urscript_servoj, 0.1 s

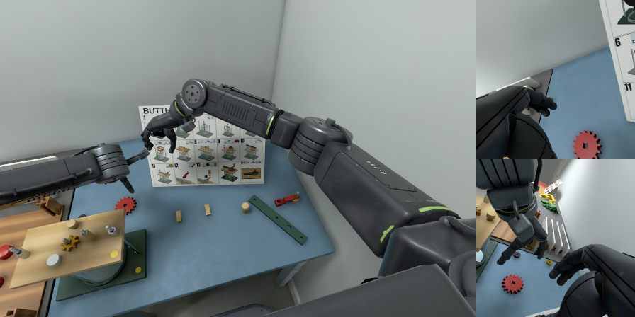R joints 66 10 -69 60 95 -55 -30, 580 88 263, -15 23 -96, 36 92 16, 46, tips 13 10 104, 20 68 105, 5 69 105, -9 34 55, -18 33 50. L joints 79 42 -107 99 40 -77 111, 553 223 184, 0 0 -100, -80 -61 0, 81, tips 12 10 103, 20 -88 104, 5 -88 105, -9 -34 55, -18 -33 50. Torso joints 856. Base. Camera 128 -18 739, 60 -15 -79, -25 -97 0
servoj([1.1584, 0.1672, -1.2047, 1.0396, 1.6514, -0.9602, -0.5253]) # right
rq_move(111) # right
set_thumb([0.013, 0.010, 0.104]) # right
set_index([0.020, 0.068, 0.105]) # right
set_middle([0.005, 0.069, 0.105]) # right
set_ring([-0.009, 0.034, 0.055]) # right
set_little([-0.018, 0.033, 0.050]) # right
servoj([1.3821, 0.7271, -1.8746, 1.7279, 0.6905, -1.3404, 1.9289]) # left
rq_move(0) # left
set_thumb([0.012, 0.010, 0.103]) # left
set_index([0.020, -0.088, 0.104]) # left
set_middle([0.005, -0.088, 0.105]) # left
set_ring([-0.009, -0.034, 0.055]) # left
set_little([-0.018, -0.033, 0.050]) # left
set_torso([0.856])
set_base([0.000, 0.000, 0.0000])

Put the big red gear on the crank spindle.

servoj([1.1590, 0.1678, -1.2045, 1.0411, 1.6517, -0.9609, -0.5241]) # right
set_thumb([0.013, 0.011, 0.104]) # right
set_index([0.020, 0.069, 0.105]) # right
set_little([-0.018, 0.033, 0.049]) # right
servoj([1.2991, 0.6179, -1.9434, 1.4671, 0.7201, -1.2771, 2.0916]) # left
set_little([-0.018, -0.033, 0.049]) # left
set_base([0.000, 0.000, -0.0001])
